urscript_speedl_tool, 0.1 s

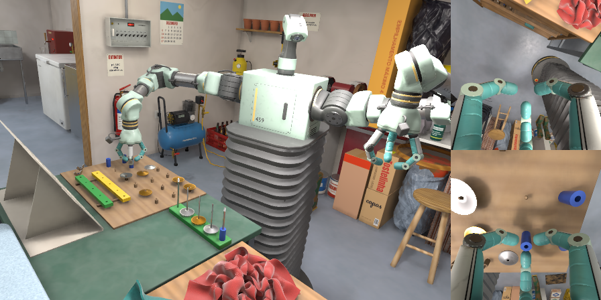R -344 557 1219, 0 100 0, -23 0 97, 27, tips 0 -21 133, 19 11 133, -19 11 133. L 422 291 727, 0 100 0, -99 0 -11, 31, tips 0 23 132, 20 -12 133, -20 -12 133. Base. Camera 1410, 3 36 93, 100 -8 0

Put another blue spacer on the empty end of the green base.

speedl(in_tool([0.001, 0.002, 0.004, 0.00, 0.00, 0.00]), a=5) # right
rq_move(222) # right
set_thumb([0.000, 0.019, 0.000]) # right
set_index([-0.016, -0.013, 0.000]) # right
set_middle([0.025, -0.018, 0.000]) # right
speedl(in_tool([0.000, 0.000, 0.000, 0.00, 0.00, 0.00]), a=5) # left
rq_move(200) # left
set_thumb([0.000, 0.000, 0.000]) # left
set_index([0.000, 0.000, 0.000]) # left
set_middle([0.000, 0.000, 0.000]) # left
set_base([0.000, 0.000, 0.00])
